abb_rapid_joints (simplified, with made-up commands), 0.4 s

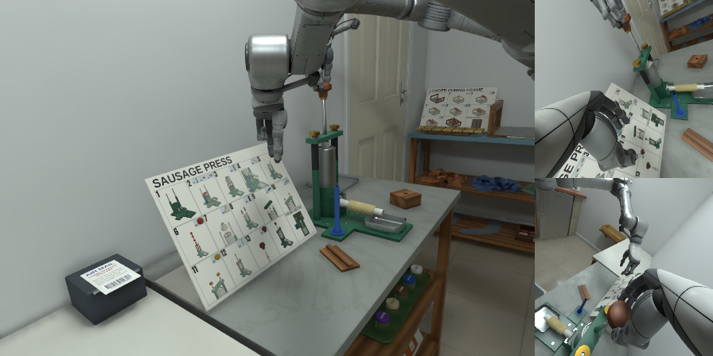R joints 105 44 -78 79 137 -68 -42, 652 -2 1154, -6 1 -100, -10 99 2, 43, tips 13 19 134, 26 79 135, 7 79 135, -11 44 66. L joints 100 88 -104 122 98 -35 5, 592 302 1023, -1 0 -100, -70 71 1, 45, tips 14 -20 134, 26 -82 136, 6 -81 135, -10 -43 71. Torso joints 692. Base. Camera 108 899 1202, 63 -72 -30, -77 -64 -7
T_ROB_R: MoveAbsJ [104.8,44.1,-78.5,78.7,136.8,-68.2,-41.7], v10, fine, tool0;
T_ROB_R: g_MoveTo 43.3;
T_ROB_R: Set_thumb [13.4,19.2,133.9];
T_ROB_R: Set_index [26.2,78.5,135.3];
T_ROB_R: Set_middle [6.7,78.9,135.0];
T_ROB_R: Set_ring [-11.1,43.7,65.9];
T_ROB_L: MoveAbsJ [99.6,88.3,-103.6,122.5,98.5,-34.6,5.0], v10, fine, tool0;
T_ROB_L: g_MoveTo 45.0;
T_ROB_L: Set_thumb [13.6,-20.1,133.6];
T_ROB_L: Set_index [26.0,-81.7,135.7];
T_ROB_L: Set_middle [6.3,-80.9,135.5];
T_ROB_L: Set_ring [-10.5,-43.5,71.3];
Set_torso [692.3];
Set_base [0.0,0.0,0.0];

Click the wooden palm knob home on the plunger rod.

T_ROB_R: MoveAbsJ [105.1,44.4,-78.8,79.9,136.2,-67.4,-41.2], v20, fine, tool0;
T_ROB_R: g_MoveTo 28.4;
T_ROB_R: Set_thumb [15.4,40.2,129.9];
T_ROB_R: Set_index [24.8,68.0,133.2];
T_ROB_R: Set_middle [6.6,68.3,132.0];
T_ROB_R: Set_ring [-11.1,45.3,60.9];
T_ROB_L: Set_thumb [13.9,-20.2,133.7];
T_ROB_L: Set_middle [6.2,-80.7,135.3];
T_ROB_L: Set_ring [-10.4,-43.5,71.4];
